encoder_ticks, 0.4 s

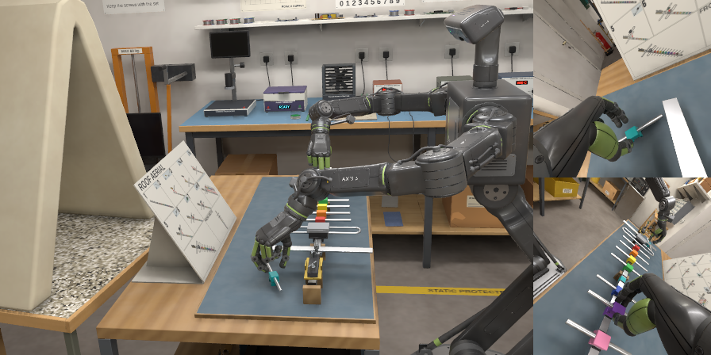R joints 76 51 -77 92 111 -69 -55, 475 -172 99, 0 1 -100, 0 100 1, 14, tips 15 32 124, 23 61 125, 7 61 125, -10 43 56, -22 42 50. L joints 88 63 -100 89 57 -56 62, 572 406 62, 0 -1 -100, -93 -37 0, 28, tips 15 -25 125, 24 -69 125, 7 -68 125, -10 -41 66, -22 -39 59. Torso joints 412. Base. Camera 379 1609 683, 15 -94 -31, -99 -14 -5
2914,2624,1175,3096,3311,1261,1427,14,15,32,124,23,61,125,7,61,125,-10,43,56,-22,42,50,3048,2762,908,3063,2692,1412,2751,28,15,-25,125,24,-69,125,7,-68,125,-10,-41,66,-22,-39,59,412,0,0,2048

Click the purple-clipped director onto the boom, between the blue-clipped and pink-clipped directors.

2911,2620,1174,3091,3313,1256,1421,0,18,56,115,22,49,121,5,50,120,-10,43,56,-21,42,51,3048,2762,908,3063,2692,1412,2751,28,15,-25,125,24,-68,125,7,-68,125,-10,-41,65,-21,-39,59,412,0,0,2048
